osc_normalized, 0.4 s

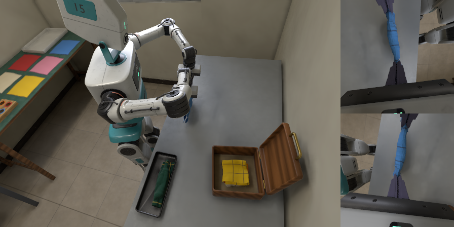R 366 -41 146, -5 2 -100, 98 -21 -5, 2. L 402 126 145, -5 1 -100, -97 22 5, 2. Base. Camera 380 -800 1052, -9 63 -77, 99 -3 -15

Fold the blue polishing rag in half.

[-0.210, -0.147, 0.030, 0.001, 0.025, -0.075, 1.00, -0.172, -0.152, 0.030, 0.010, 0.018, -0.070, 1.00, 0.000, 0.000, 0.000]
